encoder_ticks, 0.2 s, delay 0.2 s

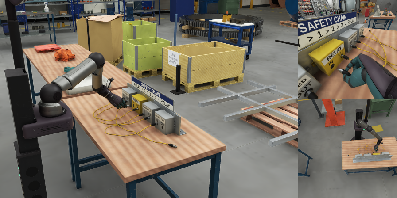R joints -24 71 33 78 83 -74 9, 602 305 51, 60 17 -78, 26 -97 -2, 2, tips 15 37 123, 16 62 125, 6 45 63, -10 43 56, -22 42 51. Torso joints 771. Base. Camera -192 -1612 915, 43 83 -37, 89 -46 0
1773,2853,2426,2933,2992,1206,2153,2,15,37,123,16,62,125,6,45,63,-10,43,56,-22,42,51,771,0,0,2048

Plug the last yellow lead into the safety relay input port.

1774,2869,2425,2902,2997,1212,2121,0,18,44,121,17,53,122,6,44,63,-10,43,56,-22,42,51,771,0,0,2048
